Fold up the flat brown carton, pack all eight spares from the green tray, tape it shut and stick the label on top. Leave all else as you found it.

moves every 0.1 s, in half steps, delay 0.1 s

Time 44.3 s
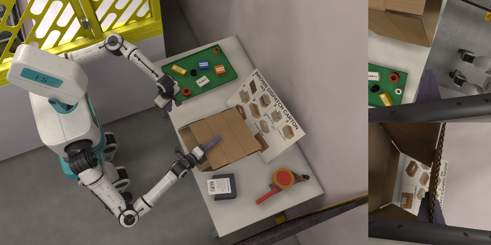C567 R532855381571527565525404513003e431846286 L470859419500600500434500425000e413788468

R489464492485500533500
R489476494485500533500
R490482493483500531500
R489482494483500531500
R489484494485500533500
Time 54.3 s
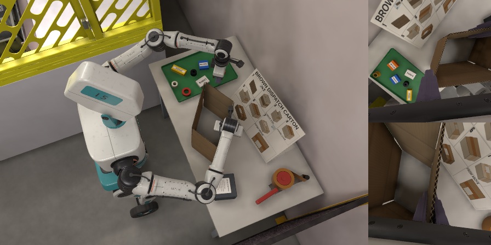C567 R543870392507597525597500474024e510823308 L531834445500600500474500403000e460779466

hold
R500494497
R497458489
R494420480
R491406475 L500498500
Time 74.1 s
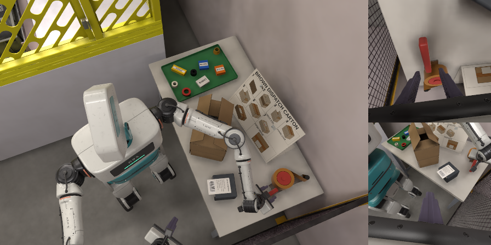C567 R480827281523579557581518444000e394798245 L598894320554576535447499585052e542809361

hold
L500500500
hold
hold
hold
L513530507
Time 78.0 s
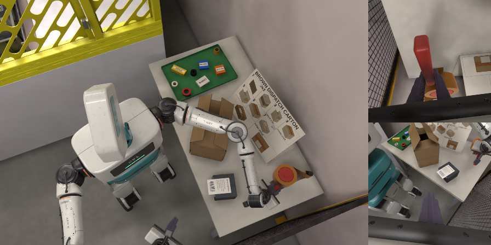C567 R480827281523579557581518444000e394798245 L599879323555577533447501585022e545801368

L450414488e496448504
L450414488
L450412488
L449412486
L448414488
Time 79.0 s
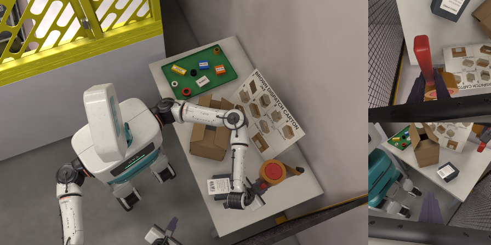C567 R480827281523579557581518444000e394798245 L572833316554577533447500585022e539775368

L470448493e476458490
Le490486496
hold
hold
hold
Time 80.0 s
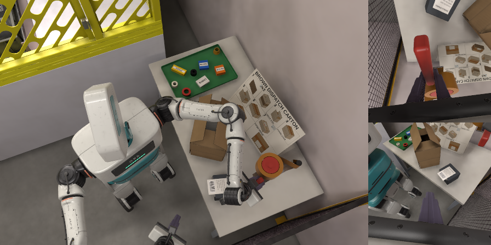C567 R485827285519579559584518448000e400798244 L571827324553576537442500582022e535769374

R501500501 L501498501 B498500542
B497500549
L500498503 B497500555
B497500561
B497500566
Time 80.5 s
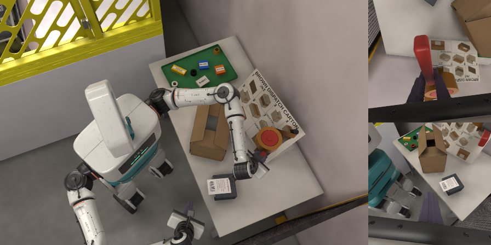C567 R497827299509579561591518464000e418798244 L575827353545577546429500571022e532769393

B496499570
L499496501 B496499574
R499500501 B496500577
B496500579
L500498500503498500500 B496500580
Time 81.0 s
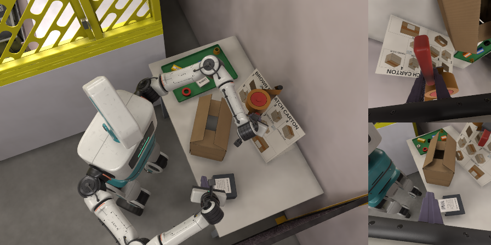C567 R512827330489579561598518494000e457798254 L570827405529577557411500545022e515769432

B496500581
B496500581
L499496501 B496499579
B496499577
B496500575
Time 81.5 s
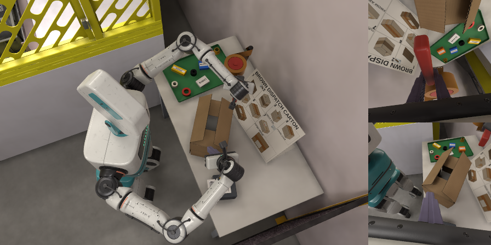C567 R517827362471579554595518524000e488798273 L549827452509577564401500515022e489770460

B496500571
B497500566
L500496497503500500500 B497500561
B497500556
B497500550
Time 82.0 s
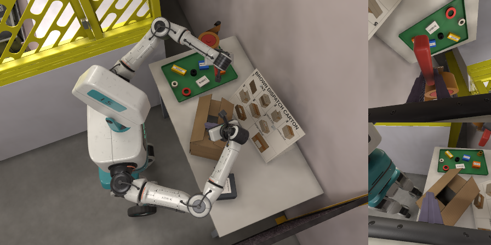C567 R514827389459579546586518547000e508798296 L523827483493577564401500490022e462769477

B498500544
R500498497 L500498497 B498500536
B499500528
B499500521
L501496499 B499500513
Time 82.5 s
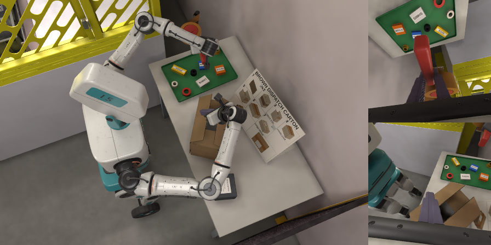C567 R509827402453579540579518558000e516798309 L506827497485577563403500477022e446770482

R500500497 L503496497
hold
hold
hold
hold
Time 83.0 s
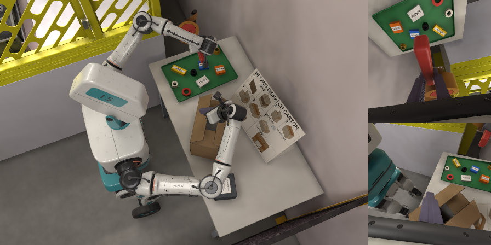C567 R509827403453579540579518559000e516798309 L505827497485576563403500476022e446770482

R500500500 L497498500501502501500
hold
L500496500
hold
hold
L488472463494494494500e486470489
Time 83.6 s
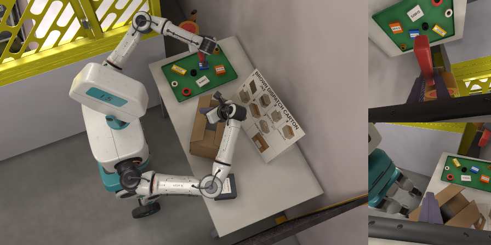C567 R509827403453579540579518559000e516798309 L505827497485577562403500477022e445770483

L475446428486488486500e474450483
L471434413486486483500e467442479
L469438414484486485500e469446478
L471438415483486486500e466446472
L472438414483486486500e467452474
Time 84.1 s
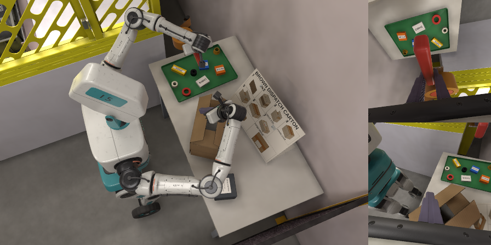C567 R509827403453579540579518559000e516798309 L499813478490586549407509465022e437755477

L472436414484486485500e471462481
L472436414484486485500e472468483
L473440413483486486500e474472481
L476442410483486486500e477474478
L480446405483486483500e480474475
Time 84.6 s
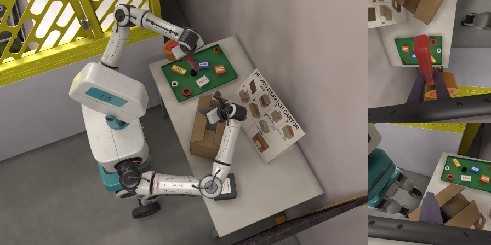C567 R509827403453579540579518559000e516798309 L491797454499595533415516451022e430746472

L486452400483484483500e484476473
L493462395481484485500e493476468
L502472392481486485500e501482470
L506478391483486483500e507486467
L509482391484486485500e504484462
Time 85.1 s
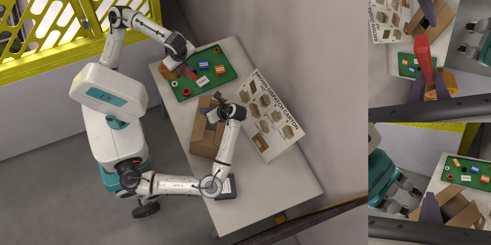C567 R509827403453579540579518559000e516798309 L490787426512598516426520435022e429741464

L507482390483488486500e502482458
L507482390481486485500e511490463
L509482391483486483500e517496466
L511484391483486483500e521498464
L516490392480486483500e522500463
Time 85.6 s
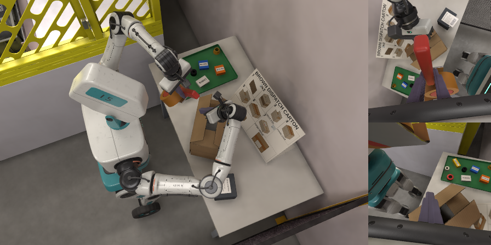C567 R509827403453579540579518559000e516798309 L492783396527596502439519423022e432738452

L520498394480486483500e521502464
L527508406479484482500e515500470
R503500494501500499534 L534520422477482480500e505498480
R522506466508502497500 L537532439477482480500e500498489
R539510440514504497500 L538534453479484482500
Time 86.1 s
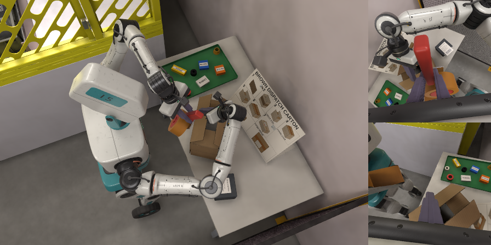C567 R510827401453579541579516559000e516799305 L500786371545589489456512411022e436737444

R531508454511504500500 L525520471489490489500e516510504
L508506491497498497500e531522514
Le538528518
R499500504499500499540 L501498504497500500500e540532519
R520516514506502497540 L517514488491494494500e540532514
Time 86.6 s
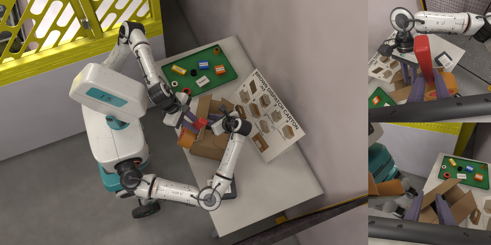C567 R515828394455576547581512558044e514802299 L504790366552584485461508408022e444743446

R547538538513502496540 L538538470484486485500e528522502
R553548563514504497531 L548552463479482479500
R541546582513504498519 L549556464477482480500
R529540593511504497500 L541558470479484482500
R524536596510504496500 L536564477480486483500
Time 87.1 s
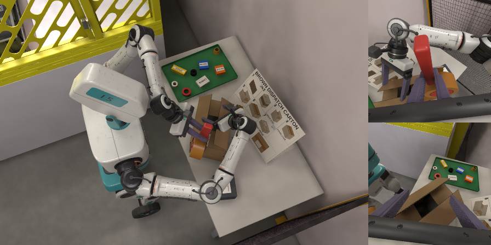C567 R525839409458572555582504557114e516809312 L515802358568571480475496403022e450746443

R516548575508504497500 L527576490486490489500e517510477
R509566545506502497462 L516592501e524518481
R503572520 L507600510e530526487
R500566506501502499460 L503602514e532532490
R501554501500502500460 L500570511e524524495
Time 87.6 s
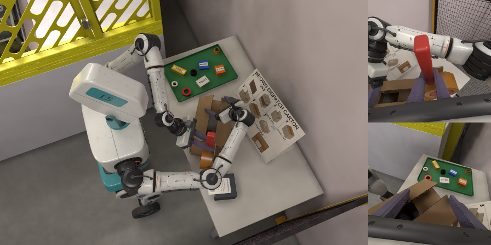C567 R528854423460569560583500556089e515817320 L521826357574564479480490402022e457752437

R501544499499502501474 L499526507e508510500
R499540496 L499502504e500500503
R499538496499500499500 Le499500501
R501530496
R501522496
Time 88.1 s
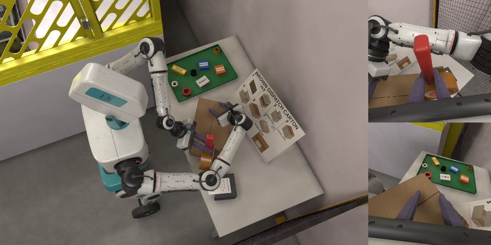C567 R528862424460568561583499555052e515821320 L520833358573565479480490402022e458754437

L501498501499500499500
hold
hold
hold
L503498500497500500500
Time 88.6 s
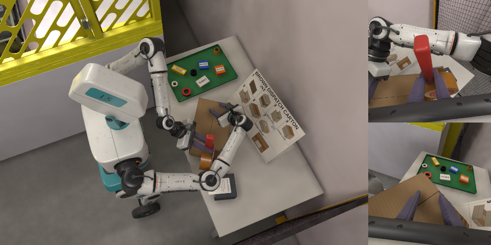C567 R528862424460568561583500555052e515821320 L520833358574564479480490402022e458754437

L503498506
L500498523
L500498537
L503498534
L506500528
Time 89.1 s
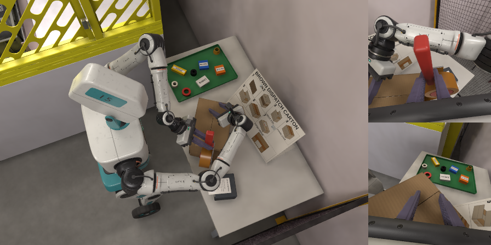C567 R528862424460568561583500555052e515821320 L520833363573564475479486403022e458755445

L507498521
L506492517e489482486
L506480511
L504468510
L504462510
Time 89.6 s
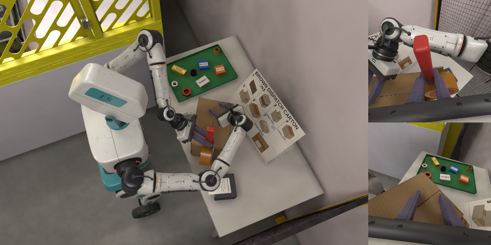C567 R528862424460568562583499555052e515821320 L521829364573564475480486403022e455752447

L504462510
L504462510
L504464510
L506468511
L507478515e484486496
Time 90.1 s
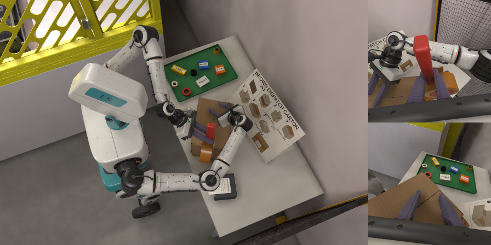C567 R528862424460568561583500555052e515821320 L521819365573564476480487403022e451749449

L507496521504500499500e487494507
L507510530500500500500e495504520
L507512535497500503500
L510512544
L509514542499500501500
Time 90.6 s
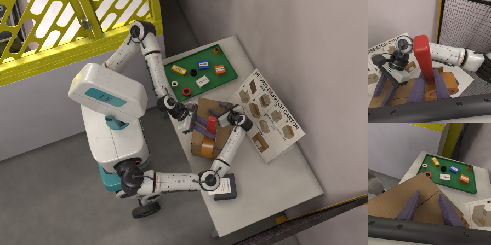C567 R528862424460568561583500555052e515821320 L522818373574563476480487403022e449750456

L510514541
L510514541497500503500
R499516496 L509514537
R496502493 L506514523
R503492483496500499479
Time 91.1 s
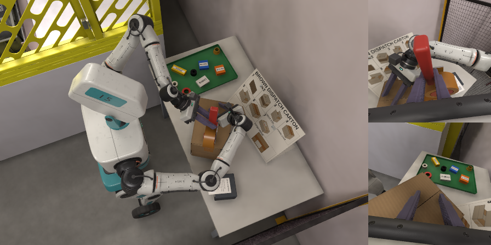C567 R528862423460569561583500555052e515821319 L524817382574562474479483404022e446753465

R529490467
R555492456500500500460
R566498450500500500471
R556504454500500500482
R532524470
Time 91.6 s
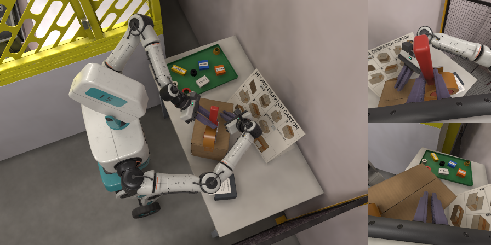C567 R540861412460569560584500555000e515818317 L525817382573563474480484403022e446753465

R511536486 L502514510e500498497
R503530494 L505516530497500503500e492508520
L510516549493500504500
L515516556492500506500
L516516558492498506500
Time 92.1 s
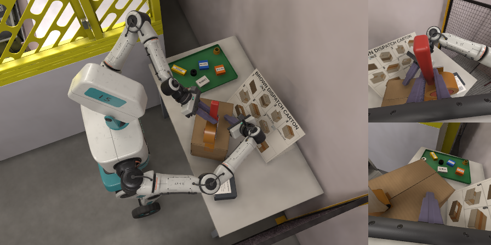C567 R542862410460568562583499555000e515820316 L526817390573562471480479404022e442756473

L515518556493498504500
L513518558494500503500e476524541
L515518559494500503500e474522539
L515518559493500504500
L516518558494500506500
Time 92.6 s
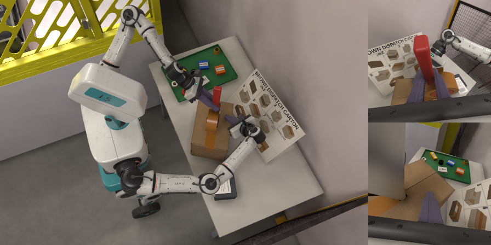C567 R542862410460568562584499555000e515820316 L529818405572560465480469407022e434763486

L516518558496498504500
L515520556493498504500
L516522558490500504500
L516524558490500504500
L516524558492500503500
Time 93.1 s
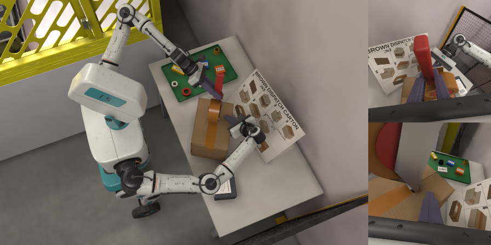C567 R542862410460568562584499555000e515820316 L532819420570557457481457412022e427774496

L515524556493500504500
L515526559493500504500
L516526558493500504500
L516526558493500504500
L516524558494500503500e490528510
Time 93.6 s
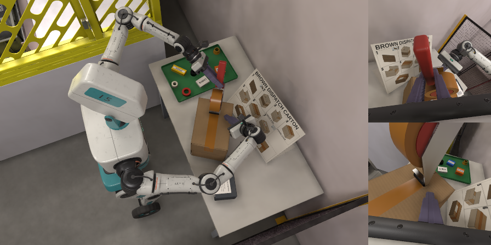C567 R542862410460568562584499555000e515820316 L535821435568553449482444419022e422786502

L516524558494500503500
L516522558494500503500
L513520549496500504500
L510516530
L507514510
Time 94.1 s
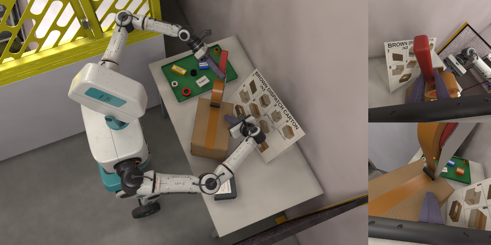C567 R542862410460568562583499555000e515820316 L537823447567549444484436425022e420793504

hold
hold
L510524541493496501500
L515536576479494504500
L517542583472496506500
L516544566472498506500
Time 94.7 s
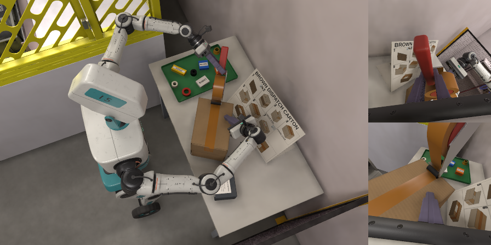C567 R542862410460568562584499555000e515820316 L539826457567543439487426434022e419802505

L516546549472500506500e517556494
L515548542472500506500e520562491
L513550541472498506500e522564488
L512552542472498506500e524568481
L513556541469500506500e535566473
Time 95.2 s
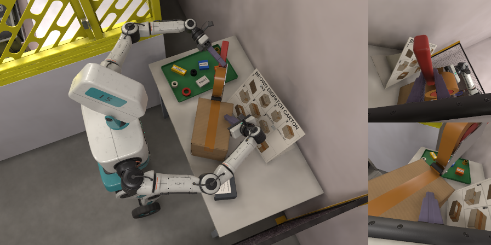C567 R542862410460568562584499555000e515820316 L541837471565525428493408461022e425819502

L513554538466500506500e542560466
R499530496 L510540527477498503500e532544473
L507526510e511526486
L503512491e497516497
L501504482496500501500e490514499
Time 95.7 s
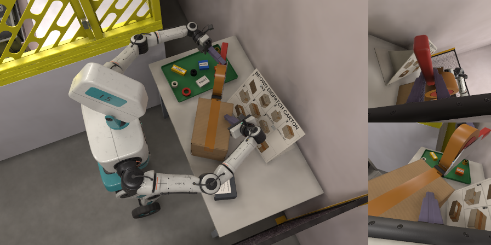C567 R542862410460567562584499555000e515820316 L543849478564515425495403476022e431829497

L500500483e489510500
L498502484e493512499
L500512483e500516494
L501520484e506520489
L503526486e508522486
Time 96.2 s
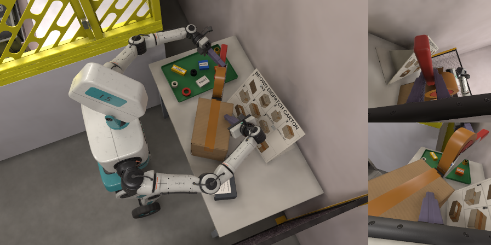C567 R542862410460568562583499555000e515820316 L542851476565516426496403475022e430832497

L501524490e507520487
L501526490e507520487
L503518491496502501500e504516487
L504484499510502498500e496496501
L506442506523500497500
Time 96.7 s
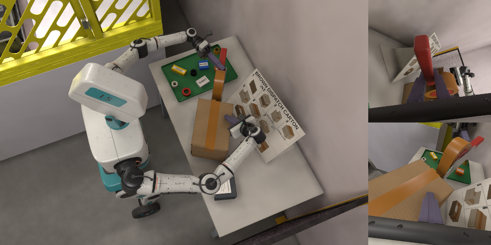C567 R542862410460568562583499555000e515820316 L542857475564517426496404474022e430834495

L503414500528500494500
L497410483528502494500
L495408473528500494500
L497408469528500494500
L497410463525502494500
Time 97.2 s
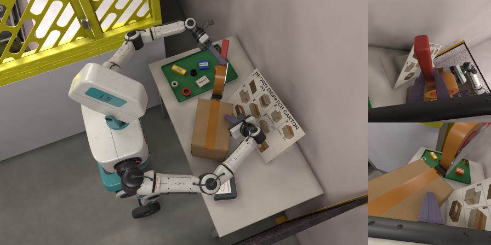C567 R542862410460568562584499555000e515820316 L541834472566536434491416446022e424821502

L495412459524502495500e500450508
L494414458524500495500e501444507
L494420460523500494500
L497452475513502496500
L503484491
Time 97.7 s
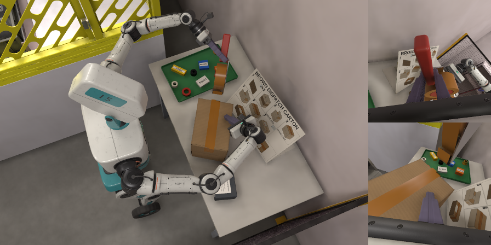C567 R542862410460568562584499555000e515820316 L539810461568548445487433427022e425808504

L504500501497500500500
hold
hold
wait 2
L504502501
L506502500
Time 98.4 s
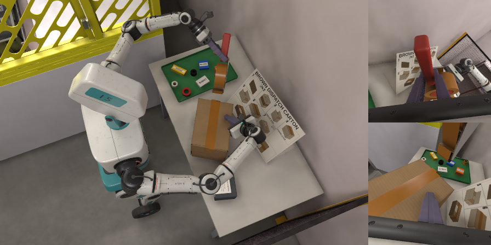C567 R542862410460568562584499555000e515820316 L540810461568548445487434426022e425808504

hold
hold
hold
L495494459507500499500
L488488415516500498500
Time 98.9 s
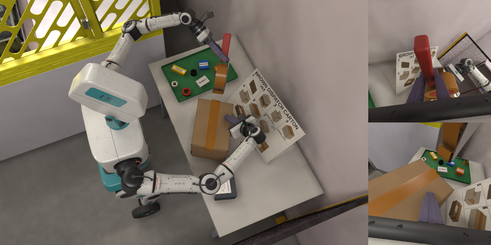C567 R542862410460568562583499555000e515820316 L539810457568549446487436425022e426808504

L483482397517500497500
L483482400517502497500
L485486401517502497500
L483488400517502497500e538462481
L483492400517502497500
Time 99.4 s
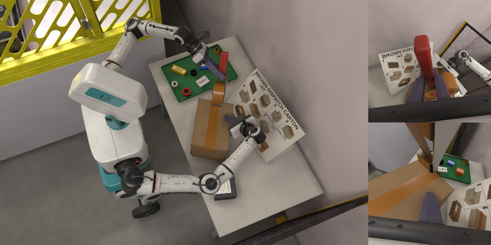C567 R542862410460568562583499555000e515820316 L534806429571556457485452413022e433799500

L483494400518502498500
L485496401518502498500
L483496405517502497500
L476502421521504498500
R501524496 L470506448524508501500
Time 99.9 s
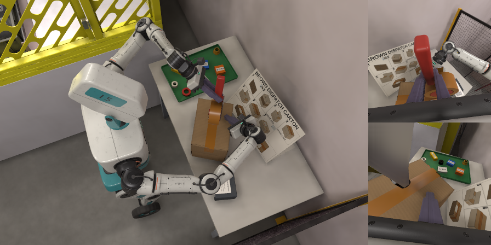C567 R542862410460567562583499555000e515820316 L529805403572562468483472406022e449788488

R510492490493498499500 L466514506524514507500
R520456480493494499500 L463522561521518512500e459494530
R526428467 L456524591520520514500
R523428450 L452522598521520512500
R494442449 L454524595521520512500
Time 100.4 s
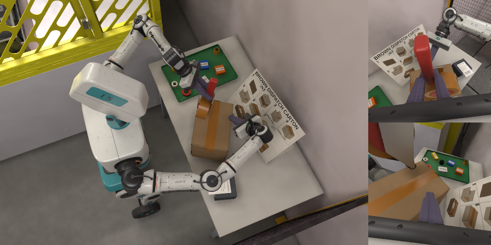C567 R547850402459570559582500557000e516812316 L517811418560576473469491406022e440787495

R459458462 L456528597521520515500
R428474480 L455528598521520515500
R408488494 L455526598523520514500
R401494501e485506438 L455526601523518514500e449510520
R401496501 L455526601521518515500e449506518
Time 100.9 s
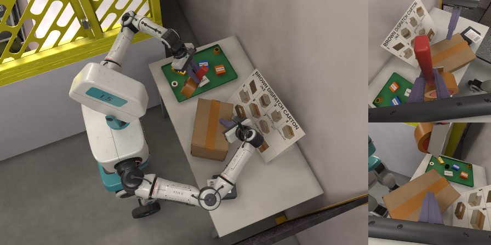C567 R528843397460570559582500557000e514812297 L505818444544588481451506413022e425792503

R402494500 L453524600521520515500e455508515
R404496501 L455524601523520514500e456510513
R402496503 L455524601523518514500
R401496501 L455524601524518515500
R402494500 L456524600524520515500
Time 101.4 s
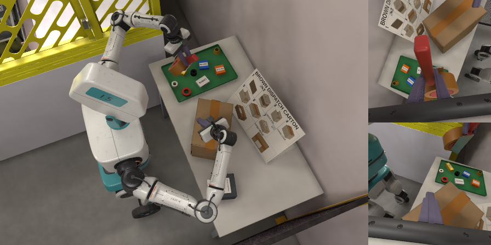C567 R501842397460570559582500557000e510812286 L493825472529595494434516426022e413795506

R411496500 L457522592521518515500
R445496502 L472512557513510510500
R483498500 L490504519
hold
L500498500
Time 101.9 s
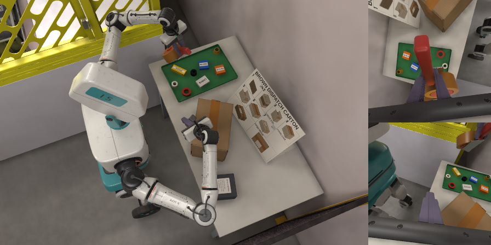C567 R488841397459570559582500557000e510812285 L487829485523597501427518434022e408796507

L500496500504500501500
hold
B500500498
B500500492
B501500483
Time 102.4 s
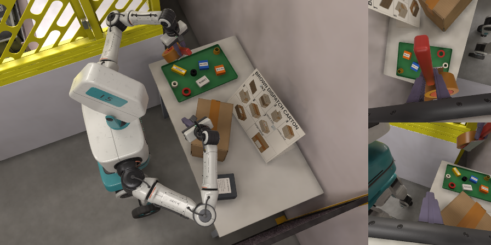C567 R489841396459570559583500556000e509812284 L488828484523597502426519435022e410796507

B501500473
L501498499 B501500464
R500500497 B501500457
B502500450
B502500443
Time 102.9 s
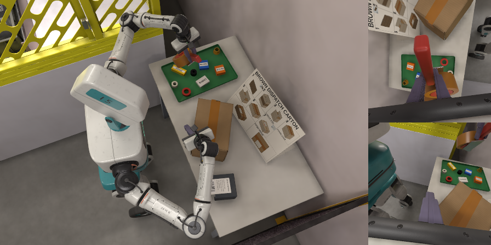C567 R492841384469570564590500544000e496812270 L505829471523597499418518447022e431796505

L500498497 B502500436
L500498497 B503500431
B503500427
B503500425
R499500499 B503499422
